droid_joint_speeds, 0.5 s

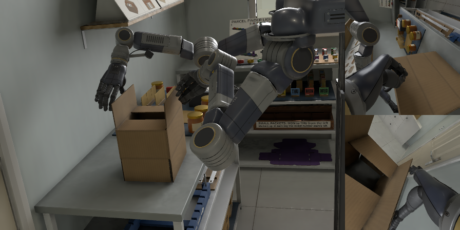R joints -3 81 -33 27 66 -84 -76, 666 4 240, 18 0 -98, -4 100 -1, 96, tips 15 -37 106, 21 129 107, 4 130 109, -13 131 104, -31 124 85. L joints 38 55 -83 131 28 -70 -24, 422 5 248, 76 3 -64, -4 100 0, 0, tips 12 -45 121, 23 -50 125, 4 -53 126, -12 -51 122, -27 -53 109. Torso joints 565. Base. Camera 80 1292 668, 27 -90 -33, -96 -25 -11

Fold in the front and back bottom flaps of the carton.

[0.17, -0.23, -0.10, 0.59, 0.05, -0.10, 0.29, 0.00, 0.000, 0.000, 0.000, 0.000, 0.000, 0.000, 0.000, 0.000, 0.000, 0.000, 0.000, 0.000, 0.000, 0.000, 0.000, -0.02, 0.12, 0.10, -0.28, 0.20, 0.21, -0.14, 1.00, 0.000, 0.000, 0.000, -0.002, 0.003, 0.000, 0.000, 0.000, 0.000, 0.000, 0.000, 0.000, 0.000, 0.000, 0.000, 0.000, 0.000, 0.000, 0.000]
